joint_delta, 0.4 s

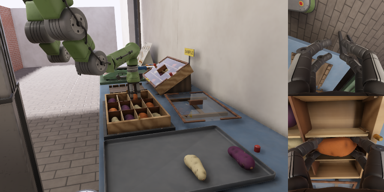R joints -36 26 -3 76 137 123 99, 469 88 49, 0 0 -100, 26 97 0, 58, tips 19 -35 146, 18 39 146, -18 39 146, -18 -46 146. L joints 60 -11 48 76 118 151 -26, 276 540 142, 0 0 -100, -12 99 0, 19, tips 19 17 146, 18 -17 146, -18 -17 146, -18 16 147. Torso joints 792. Base. Camera 54 -891 398, 42 86 -31, 89 -45 -4

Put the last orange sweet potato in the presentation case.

R501495506509493513491516t499489500i500506500m500506500r500502500 L500500500500500500499500t500500500i500500500m500500500r500500500 B500500500
